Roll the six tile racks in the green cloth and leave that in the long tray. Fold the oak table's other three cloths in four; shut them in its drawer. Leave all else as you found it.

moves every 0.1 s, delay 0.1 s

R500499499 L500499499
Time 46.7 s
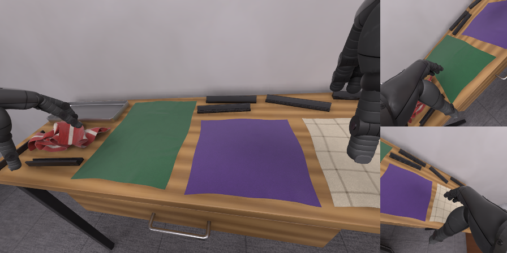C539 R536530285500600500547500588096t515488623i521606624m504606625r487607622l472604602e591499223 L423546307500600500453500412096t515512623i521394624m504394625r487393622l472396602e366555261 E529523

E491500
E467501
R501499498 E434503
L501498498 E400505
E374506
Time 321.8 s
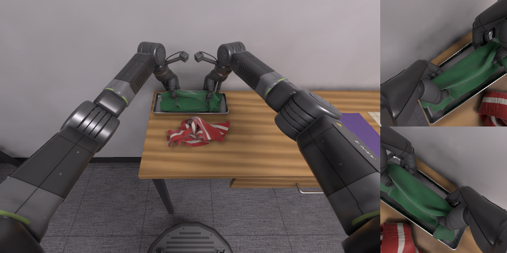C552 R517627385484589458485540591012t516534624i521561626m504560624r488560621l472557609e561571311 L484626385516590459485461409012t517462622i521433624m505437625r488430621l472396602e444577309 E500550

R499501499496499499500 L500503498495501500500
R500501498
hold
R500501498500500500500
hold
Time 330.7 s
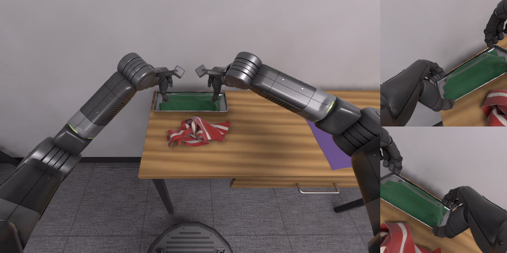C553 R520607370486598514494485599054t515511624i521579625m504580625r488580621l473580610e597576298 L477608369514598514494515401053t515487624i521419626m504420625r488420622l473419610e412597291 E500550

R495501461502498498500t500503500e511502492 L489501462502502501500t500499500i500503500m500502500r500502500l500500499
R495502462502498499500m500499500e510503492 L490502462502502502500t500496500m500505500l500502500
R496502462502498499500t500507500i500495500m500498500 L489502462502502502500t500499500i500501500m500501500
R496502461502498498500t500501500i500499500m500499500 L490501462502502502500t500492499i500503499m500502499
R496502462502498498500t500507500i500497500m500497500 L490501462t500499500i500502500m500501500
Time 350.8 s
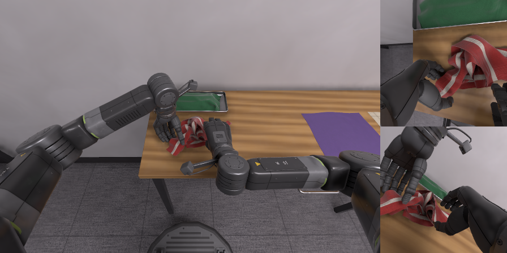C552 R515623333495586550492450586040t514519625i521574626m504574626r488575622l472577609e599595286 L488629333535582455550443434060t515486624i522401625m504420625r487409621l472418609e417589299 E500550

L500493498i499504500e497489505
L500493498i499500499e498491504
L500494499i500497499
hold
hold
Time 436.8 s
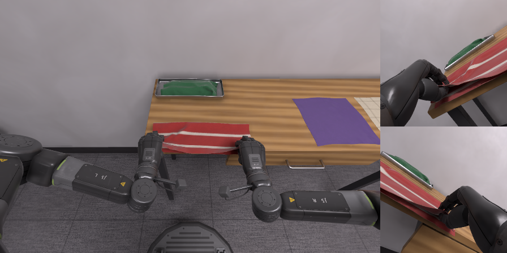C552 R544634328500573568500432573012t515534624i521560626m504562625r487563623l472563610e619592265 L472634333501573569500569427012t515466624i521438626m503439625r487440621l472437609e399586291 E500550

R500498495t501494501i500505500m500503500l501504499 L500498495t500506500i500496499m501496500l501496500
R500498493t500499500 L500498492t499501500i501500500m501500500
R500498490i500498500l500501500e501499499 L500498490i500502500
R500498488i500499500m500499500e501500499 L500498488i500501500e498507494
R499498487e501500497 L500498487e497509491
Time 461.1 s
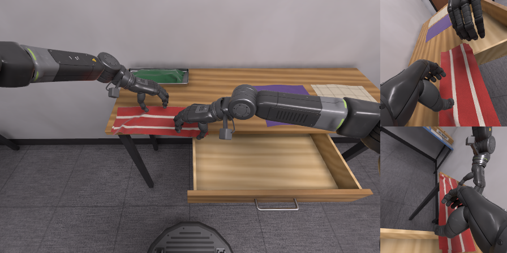C552 R494620336483599501405483527057t515511624i521583625m504583625r488584621l473586609e596566301 L465623369510600498403509479058t515490624i521417625m504417625r487416621l472414610e410541305 E500550

R452506529498486492500 L507504512499511504500e524523512
R456507526498487493500 L506504511499510504500e524524511
R459508524499489493500 L506504510499509504500e525524510
R466508520499491494500 L505504508500508503500
R472508516500492495500 L505505505500507503500
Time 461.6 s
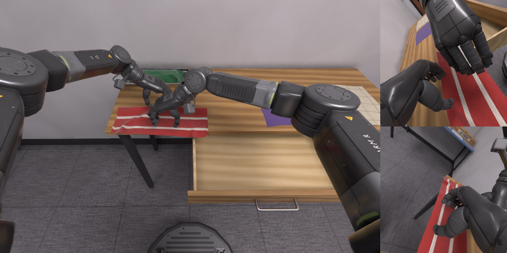C553 R475624348495600495400495508057t515511624i521583625m504583625r488584621l473586609e571568310 L467626374504600495400503494058t515490624i521417625m504417625r487416621l472414610e419549309 E500550

R481509511500495497500 L504505503
R489509506500497499500 L504506501500502501500
R496510503 L502508500500501500500
R499511501 L502510499
R501511500 L501511499
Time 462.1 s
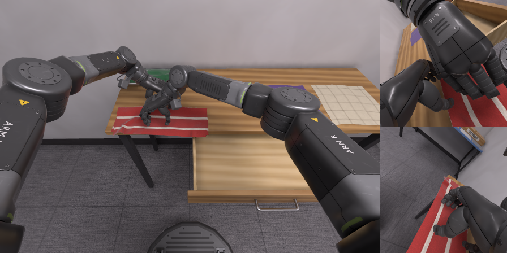C553 R468629352499600493400499501057t515511624i521583625m504583625r488584621l473586609e553571311 L468630375501600495400501500058t515490624i521417625m504417625r487416621l472414610e427556311 E500550

R501510499 L501509499
R501506498 L501506499
R501503499
hold
hold
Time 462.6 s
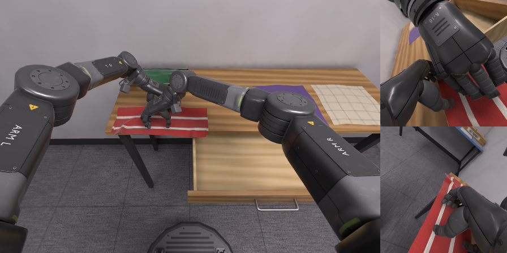C553 R468633352499600494400499501057t515511624i521583625m504583625r488584621l473586609e553573310 L468633375501600495400501500058t515490624i521417625m504417625r487416621l472414610e428558311 E500550

hold
hold
R501498498
R502498498 L501498497
R502498498 L501497497
R502498498
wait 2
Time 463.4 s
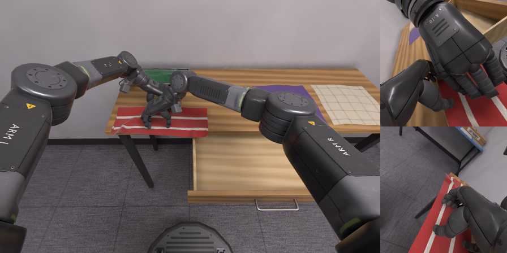C553 R468632352499600494400499501057t515511624i521583625m504583625r488584621l473586609e553573311 L468633375501600495400501500058t515490624i521417625m504417625r487416621l472414610e427558311 E500550

hold
R501501500 L501501499
R502502500 L501502499
R502504500 L501503499
R502503501 L502502500
R502504501 L502503500
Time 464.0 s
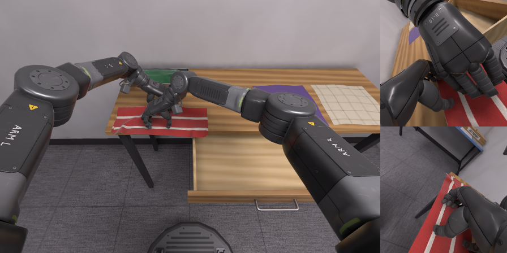C553 R468633352499600494400499501057t515511624i521583625m504583625r488584621l473586609e553573310 L468634375501600495400501500058t515490624i521417625m504417625r487416621l472414610e428559311 E500550

R502503501 L501503500
hold
hold
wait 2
R501501499 L501500498
R501503499 L501502498
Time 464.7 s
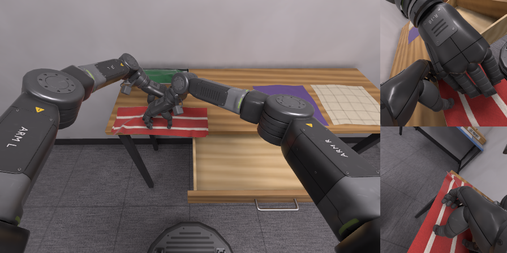C553 R469635353499600494400499501057t515511624i521583625m504583625r488584621l473586609e553574310 L469635376501600495400501500058t515490624i521417625m504417625r487416621l472414610e430561311 E500550

R501504499 L501504498
R500503499 L501504498
R501504499m500500501 L501504498
R501504499 L500504498m499499501
Rm500501501 Lr501500500
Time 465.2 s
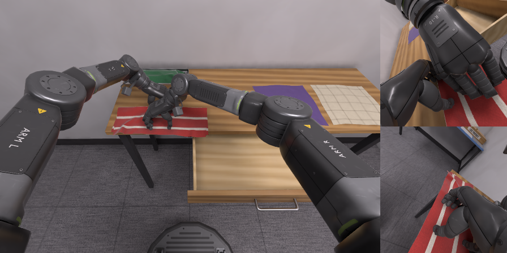C552 R468636353499600494400499501058t515510624i521583625m504583625r488584621l473586609e552575310 L469636376502600495400502500057t515490624i521417625m505417625r487416621l472414610e430562312 E500550

L500504498
Lt501500500
Rt500501501 L500505498
Rm500502501 Lm499498501
hold
Lm499498502
Lm499498502
hold
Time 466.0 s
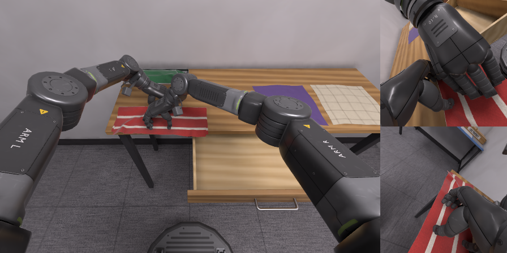C552 R468636354499600494400499501058t515510625i521583625m504583625r488584621l473586609e551575311 L469636377502600495400502500058t515490624i521417625m504417626r488416621l472414610e430562312 E500550

Rm499503501 Lt501500501r500501501
Rt500501500
Rt500504499i500495500m500495500r500495500l500496500 Lt501495500i500505500m500505500r500505500l500504500
R501504499 L499504498
R501503499t500505500i500495501r500495500l500496500 Li500505500m500506499r500505499
R502503499t500505500i500496500m500495500r500495500l500496500 Lt500495500i500505500m500505500r500505500l500503500
Rt500505500i500495500m500495500r500495500l500496500 L500504498i500505500m500505500r500505500l500503500
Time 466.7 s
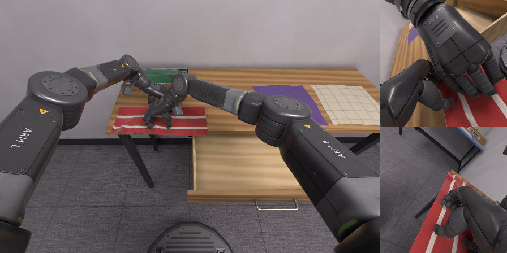C552 R468636353499600494400499501051t515512624i521577625m504578625r488577621l473580609e552575310 L469636376501600495400501500050t515487624i521423625m504423625r487422621l472419610e431562312 E500550

Rt500505500i500495500m500495500r500495500l500496500 Lt500495500i500505500m500505500r500505500l500503500
Rt500505500i500496500m500495500r500495500l500496500 Li500504500m500505500r500505500l500503500
R501504499t500505500i500495500m500496500r500495500l500496500 Lt500495500i500504500m500505500r500505500l500503500
Rt500505500i500495500m500496500r500495500l500496500 Lt500495500i500504500m500504500r500505500l500503500
Rt500506500i500495500m500496500r500495500l500496500 Lt500494500i500504500m500504500r500505500l500504500
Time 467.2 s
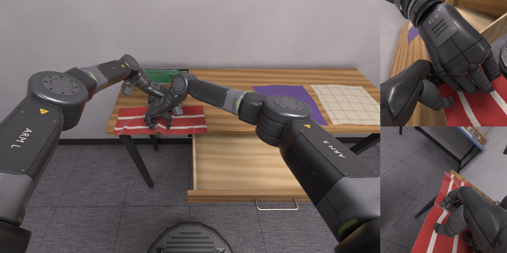C552 R468636354499600494400499501042t515514624i521570625m504572625r488570621l473574609e552575310 L469636376501600495400501500041t515486624i521430625m504429625r487429622l472423610e431562312 E500550

Ri500495500m500496500r500496500l500496500 Lt500494500i500504500m500504500r500505500
Rt500506500i500495500m500496500r500496500l500495500 Lt500494500i500504500m500504500r500505500l500504500
R502503498t500507500i500495500m500496500r500496500l500495500 Lt500494500i500504500m500504500r500505500l500504500
Ri500495500m500496501r500495500l500495500 Lt500493500i500505500m500504501r500505500l500504500
Rt501507500i500495500m500496501r500495500l500495500 Lt500493500i500505500m500504501r500505500l500505500
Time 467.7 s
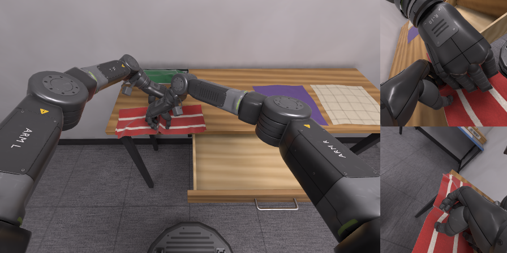C552 R469636353499600494400499501030t514519625i520562626m504566625r488563621l473566609e552575310 L469636377501600495400501500031t515482625i521437625m504436625r487437622l472430610e431562312 E500550

Rt501507500i501494500m500495500r500495500l500495500 Lt500493500i500505500m500504500r500506500l500506500
R501504499t501507500i501494500m500495500r500495500l500495500 Lt500492500i500505500m500505500r500506500l500506500
Rt501507500i500494500m500495500r500495500l500494500 Lt500492499i500505500m500505500r500506500l500506500
Rt500508500i500494500m500495500r500495500l500494500 Lt500491499i500505500m500505500r500506500l501506500
Rt500509499i500493499m500495500r500495500l500494500 Lt500492500i500505500m500505500r500506500l501506500
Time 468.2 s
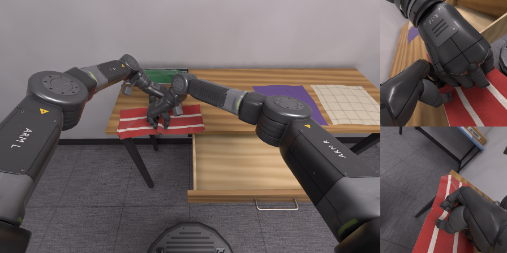C552 R468636354499600494400499501016t515526625i521554626m504558625r488555622l472558609e552575311 L469636376501600495400501500015t515474625i521444626m504443625r487446622l472439610e431562312 E500550

Rt500509499i500493498m500495500r500495500l500494500 Li500506500m500505500r500506499l500506500
Rt500509499m500495500r500495500l500494500 Li500506499m500505500r500505499l500506499
R501503498m500495500r500495500l500495500 Lt500498499i500507498m500505500l500506499
Rt500502499m500495500 Lm500506500l500506500
Rm500495500 L500504498m500505500
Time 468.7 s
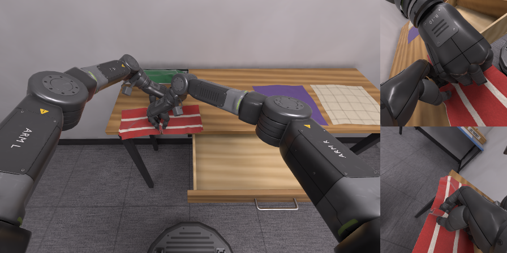C552 R468636353499600494400499501004t514531625i521549625m504551625r487548622l472549610e552575310 L469636376501600495400501500006t516472625i522452625m504449625r487453621l472449609e431562312 E500550

R501504499t501510498m500499499 Lt500490498i499501499m500501499
Rt503522494i499493497m500497498 Lt501477494i499506497m500502498
Rt504533488i498487494m501495496 Lt503467488i498512494m500505496
Rt504534486i498484493m501493496 L499504498t503468486i498515493m500507496
Lt503469486
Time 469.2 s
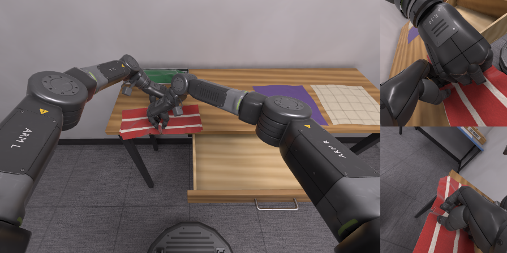C552 R468636353499600494400499501001t514534625i520551625m505550625r488548622l472549610e552575310 L469636376501600495400501500000t516466624i523451625m504450624r487453621l472451609e431562312 E500550

Rt504533485i499482492m500491496 L500504498t503469486m501508496
Li497517492
Ri499482492 Lt504469486
Rt505534485m501491495 Li497518492
L500505498
Ri497482491m501490495 Lt503467486m501509496
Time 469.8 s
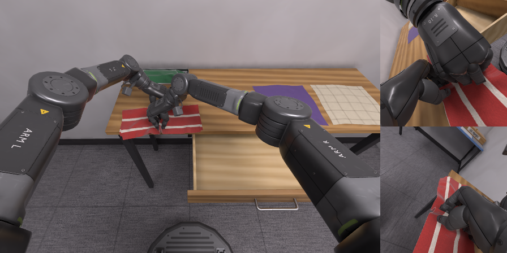C552 R468636354499600494400499501001t515534625i522550626m504550625r487548622l472549610e552575310 L469636376501600495400501500000t516466624i522451625m503451624r487453621l472451609e431562312 E500550

L500504498
Li497518491m502509496
hold
Lm502510496
hold
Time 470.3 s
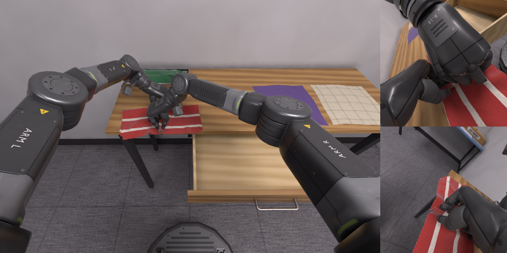C552 R468636354499600494400499501001t515534625i523550626m505550626r487548622l472549610e552575310 L469636376501600495400501500000t516466625i521451625m505451625r487453621l472451609e431562312 E500550

R502503498 Lt503467485
Rt504535485
L499504498
R501504498
hold
Rt504534484
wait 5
R501502498 L500503498
R501501498 L499501498
R501498498 L499498498
R501494497 L499494498
R501490498i496481491 L500490498e494496499
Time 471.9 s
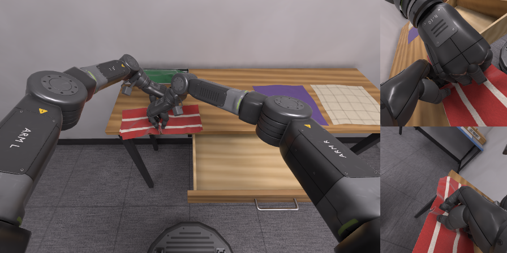C553 R468636353499600494400499501001t515535625i523551626m505551626r487548622l472549610e552575310 L469636376501600495400501500000t516465625i521451625m505451626r487453621l472451609e430561311 E500550

R501486498 L500486498
R501484498 L501484498i498519491
R501482498 L500482498
R501480498 L501480498
R501477498 L500477498
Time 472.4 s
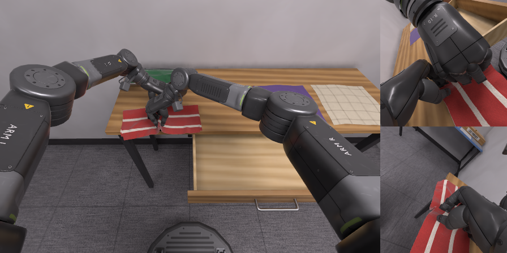C553 R469629353499600494400499501001t515535625i522551626m505551626r487548622l472549610e554571311 L469629376501600495400501500000t516466625i521451625m505451626r487453621l472451609e426556311 E500550

R501475498 L501475498
R501473498 L500473498
R501472498e503483503 L501472497
R501472498 L501472497
R501472497 L501472497
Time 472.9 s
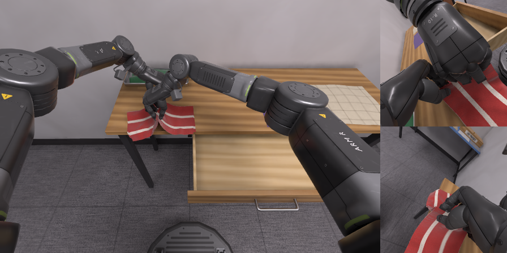C553 R469617352499600494400499501001t515535625i522551626m505551626r487548622l472549610e556564312 L469618375501600495400501500000t516466625i522451625m505451626r487453621l472451609e422548310 E500550

R501472497 L501472497
R501472497 L501472496
R501473496 L501472496
R501473495 L501473495
R501472495 L501473495
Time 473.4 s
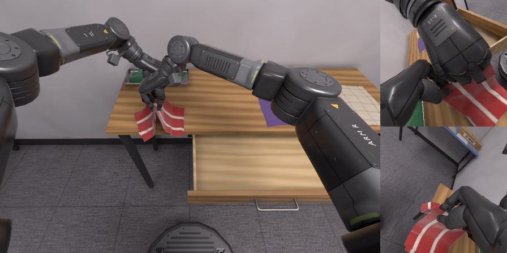C553 R469604351499600494400499501001t515535625i522551626m505551626r488548622l472549610e558558313 L469605374501600495400501500000t516466625i522451625m505451626r487453621l472451609e420540308 E500550

R501472494 L501472495
R501473494e501483501 L500472495
R501477495 L500476495
R501482496 L501482495
R501490497 L501490497
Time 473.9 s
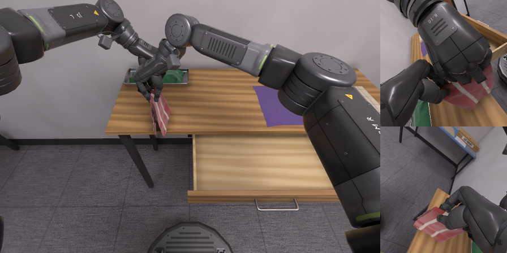C553 R469592349499600494400499501001t515535625i522551626m505551626r487548622l472549610e559551313 L469593372501600495400501500000t516466625i522451625m505451626r487453621l472451609e418533307 E500550

hold
hold
hold
hold
hold
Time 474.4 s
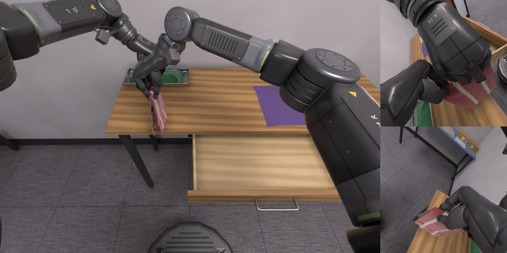C553 R469591349499600494400499501001t515535625i522551626m505551626r487548622l472549610e559551313 L469591372501600495400501500000t516466625i522451625m505451626r487453621l472451609e418532306 E500550

hold
R501499498
hold
hold
hold
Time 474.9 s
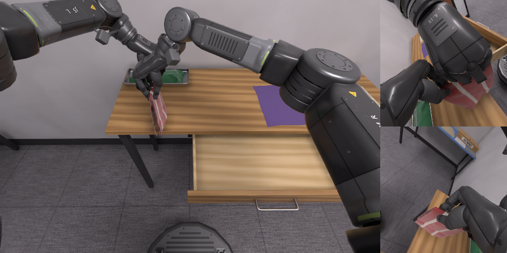C553 R469591349499600494400499501001t515535625i522551626m505551626r487548622l472549610e559551313 L469591372501600495400501500000t516466625i522451625m505451626r487453621l472451609e418532306 E500550

hold
hold
hold
hold
hold
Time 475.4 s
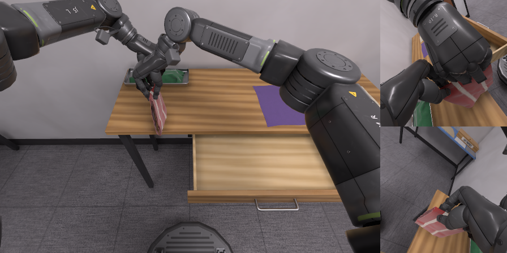C553 R469591349499600494400499501001t515535625i522551626m505551626r487548622l472549610e559551313 L469591372501600495400501500000t516466625i522451625m505451626r487453621l472451609e418532306 E500550

hold
hold
hold
hold
hold
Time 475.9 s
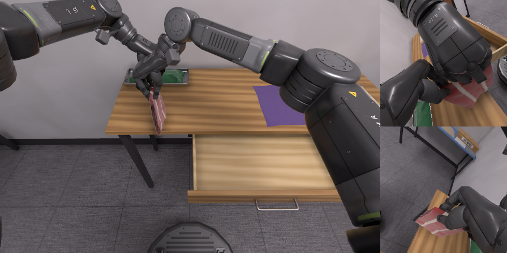C553 R469591349499600494400499501001t515535625i522551626m505551626r487548622l472549610e559551313 L469591372501600495400501500000t516466625i522451625m505451626r487453621l472451609e418532306 E500550

hold
hold
hold
hold
hold
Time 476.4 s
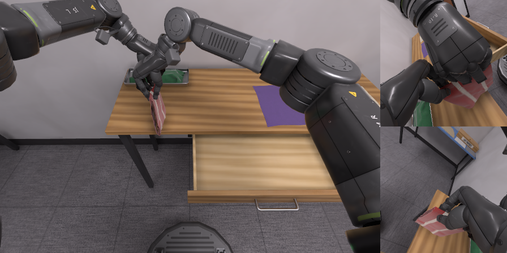C553 R469591349499600494400499501001t515535625i522551626m505551626r487548622l472549610e559551313 L469591372501600495400501500000t516466625i522451625m505451626r487453621l472451609e418532306 E500550

hold
hold
hold
B500496500
B500484499
B500469499
